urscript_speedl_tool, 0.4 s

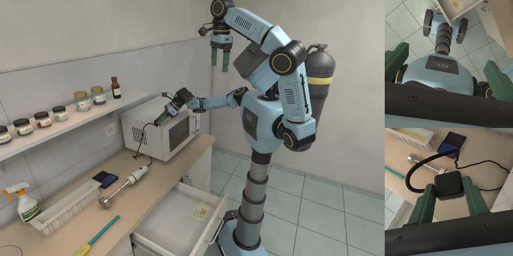R -191 540 1115, -72 68 -16, -18 4 98, 40. L 111 187 909, 0 100 0, -27 0 96, 110. Camera 1777, 0 46 89, 100 0 0

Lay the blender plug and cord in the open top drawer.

speedl(in_tool([-0.101, -0.203, 0.085, 0.27, -0.10, -0.19]), a=5) # right
rq_move(186) # right
speedl(in_tool([0.000, 0.000, 0.000, 0.00, 0.00, 0.00]), a=5) # left
rq_move(0) # left
